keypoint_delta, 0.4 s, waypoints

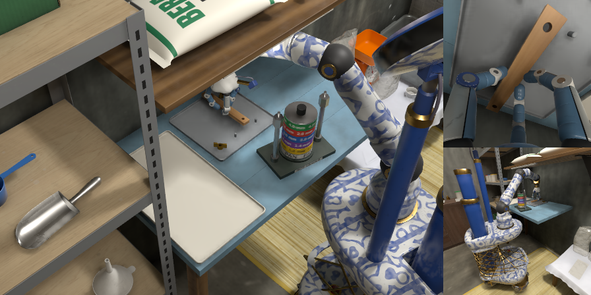R 4 1290 1344, 0 100 0, -72 0 -69, 24, tips 0 -25 147, 13 12 143, -13 12 143. Base. Camera 2091, 0 74 67, 100 0 0

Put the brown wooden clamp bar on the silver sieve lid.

R480483357495498511527503523t500513495i497493498m503493498 B500500500
